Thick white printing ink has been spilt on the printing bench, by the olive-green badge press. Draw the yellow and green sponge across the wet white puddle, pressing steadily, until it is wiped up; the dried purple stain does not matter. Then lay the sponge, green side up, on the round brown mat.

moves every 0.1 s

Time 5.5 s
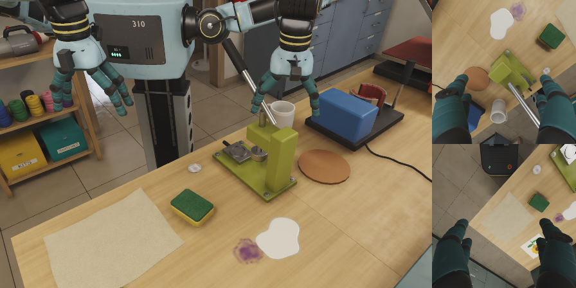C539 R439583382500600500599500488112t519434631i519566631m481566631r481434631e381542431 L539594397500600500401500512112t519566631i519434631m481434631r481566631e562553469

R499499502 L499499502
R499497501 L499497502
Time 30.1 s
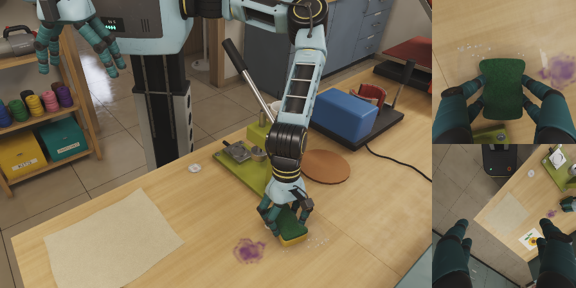C539 R439563382500600500599500488112t519434631i519566631m481566631r481434631e381522431 L540655365507598484407500464048t519531632i519467632m481466631r481531631e554561437

L485500495
L484501495
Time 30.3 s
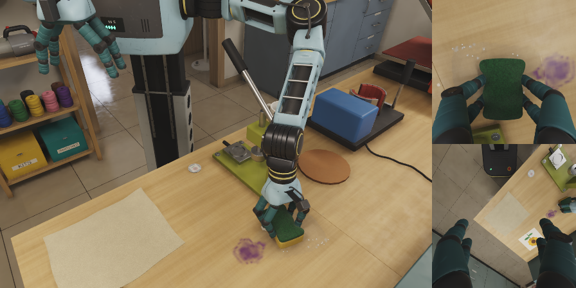C539 R439563382500600500599500488112t519434631i519566631m481566631r481434631e381522431 L538655364507598484407500464048t519531632i519467632m481466631r481532631e553561436

L485501496
L485501496
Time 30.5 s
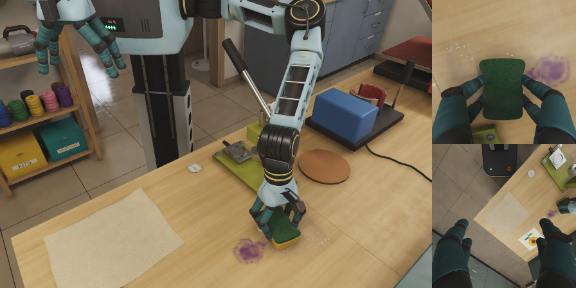C539 R439563382500600500599500488112t519434631i519566631m481566631r481434631e381522431 L536655363507598484407500464048t519531632i519467632m481466631r481532631e552561435

L484501496
L484501496
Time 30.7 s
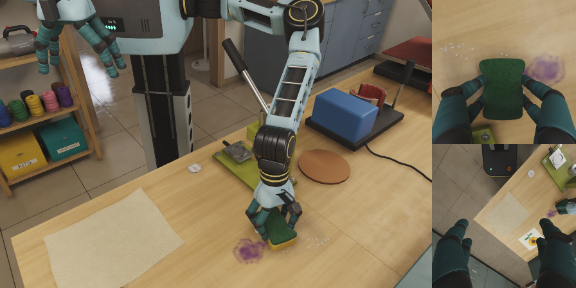C539 R439563382500600500599500488112t519434631i519566631m481566631r481434631e381522431 L533655362507598484407500464048t519531632i519467632m481466631r481532631e551561433

L484500496
L484500495
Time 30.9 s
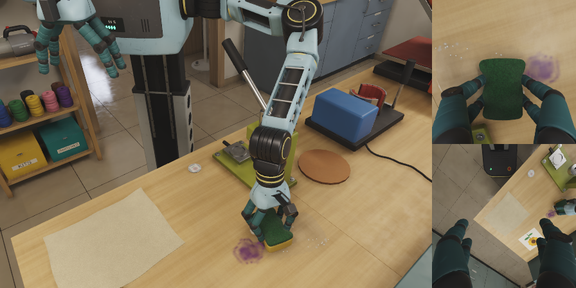C539 R439563382500600500599500488112t519434631i519566631m481566631r481434631e381522431 L531655361507598484407500464048t519531632i519467632m481466631r481532631e550561432

L485500495
L485501495
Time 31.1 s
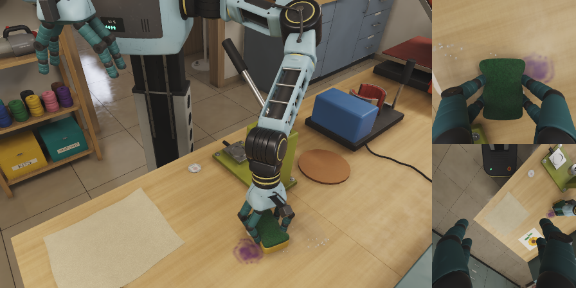C539 R439563382500600500599500488112t519434631i519566631m481566631r481434631e381522431 L529655360507598484407501464048t519531632i519467632m481466631r481532631e549561431

L486499496
L492492498
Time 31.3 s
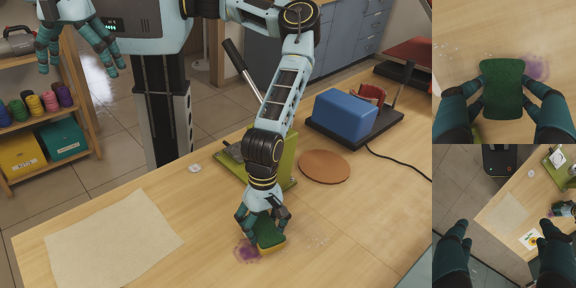C539 R439563382500600500599500488112t519434631i519566631m481566631r481434631e381522431 L527655360507598484407501464048t519531632i519467632m481466631r481532631e548562430

L500484501
L512478505500499500500
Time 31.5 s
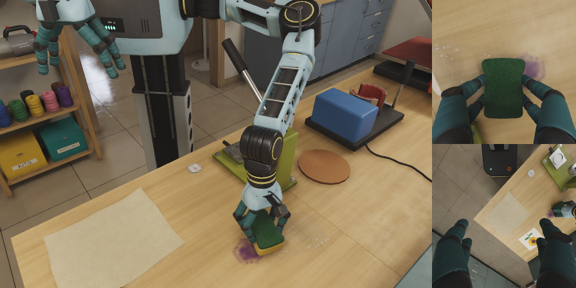C539 R439563382500600500599500487112t519434631i519566631m481566631r481434631e381522431 L527652359507598484407500464048t519531632i519467632m481467631r481532632e548561430

L522475509
L530476512500498500500
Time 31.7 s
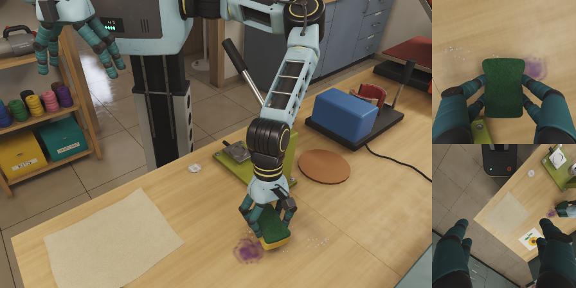C539 R439563382500600500599500488112t519434631i519566631m481566631r481434631e381522431 L530649360507598484407500463048t519531632i519468632m481467631r481532632e551559433

L536480514500498500500
L536485513500498500500
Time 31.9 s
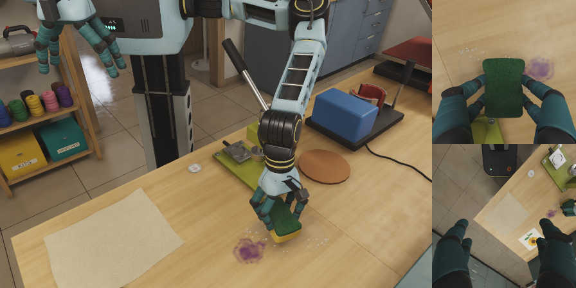C539 R439563382500600500599500488112t519434631i519566631m481566631r481434631e381522431 L536646362507598484407500462048t519531632i519468632m481467631r481532632e554558437

L533490512500498500500
L521494508
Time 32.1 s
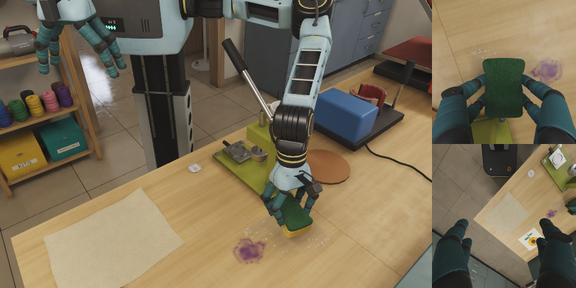C539 R439563382500600500599500488112t519434631i519566631m481566631r481434631e381522431 L542644364507598484408500461048t519531632i519468632m481467631r481532632e556558441

L511496505
L503498502
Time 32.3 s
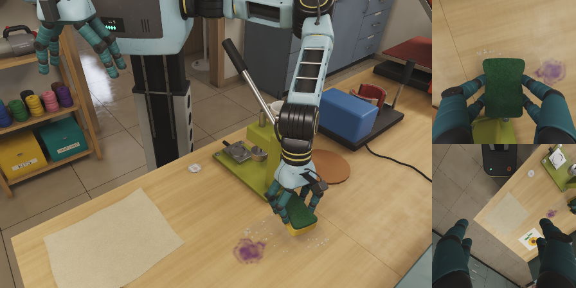C539 R439563382500600500599500488112t519434631i519566631m481566631r481434631e381522431 L545643365507598484408500461048t519531632i519468632m481467631r481532632e557558442

hold
L499499501
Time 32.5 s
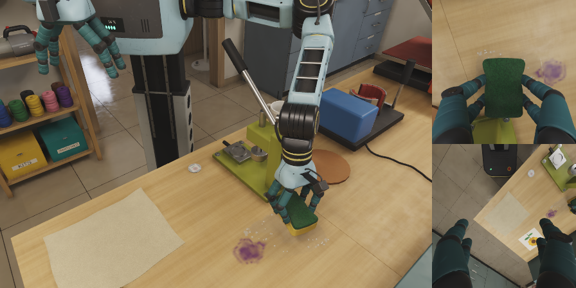C539 R439563382500600500599500488112t519434631i519566631m481566631r481434631e381522431 L545643365507598484408500461048t519531632i519468632m481467631r481532632e557558443

hold
L504496504
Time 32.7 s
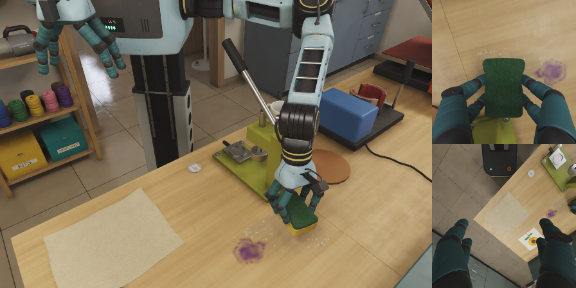C539 R439563382500600500599500488112t519434631i519566631m481566631r481434631e381522431 L545643365507598484408500461048t519531632i519468632m481467631r481532632e557558443

L512491510501499500500
L524489517
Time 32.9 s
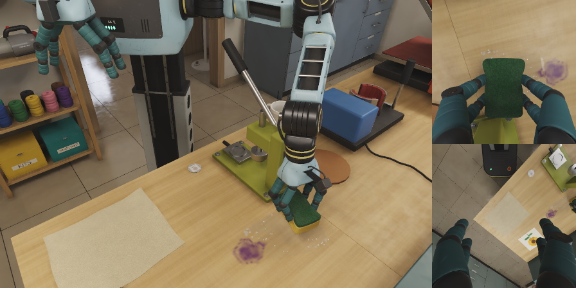C539 R439563382500600500599500488112t519434631i519566631m481566631r481434631e381522431 L547642366507599484408500460048t519531632i519468632m481467631r481532632e558558444

L535491525501499501500
L542496533501498501500
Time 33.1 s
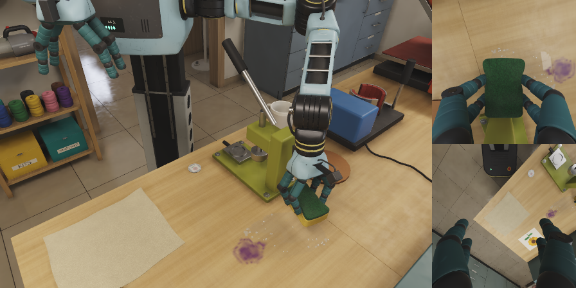C539 R439563382500600500599500488112t519434631i519566631m481566631r481434631e381522431 L551641369507599485408500460048t519531632i519468632m481467631r481532632e560558448

L545499540
L543502546502498500500
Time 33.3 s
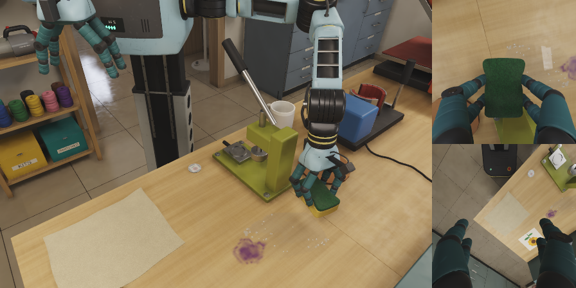C539 R439563382500600500599500488112t519434631i519566631m481566631r481434631e381522431 L561640377506599485409499459048t519531632i519468632m481467631r481532632e563558455

L540502551501498500500
L534503555501497500500e507504550
